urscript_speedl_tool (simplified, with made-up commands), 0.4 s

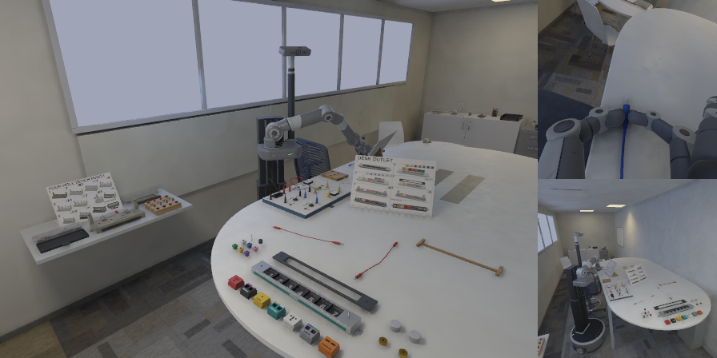R 825 785 2627, 63 64 45, 71 -23 -67, 4, tips 0 -16 158, 30 124 158, 0 11 160, -30 123 159. Base. Camera 798, -1 35 94, 100 2 0

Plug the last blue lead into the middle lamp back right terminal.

speedl(in_tool([0.006, 0.001, -0.003, 0.00, 0.00, 0.00]), a=5)
rq_move(255)
set_thumb([0.000, 0.020, -0.012])
set_index([0.000, -0.025, 0.019])
set_middle([0.000, -0.026, -0.019])
set_ring([0.000, -0.025, 0.020])
set_base([0.000, 0.000, 0.000])
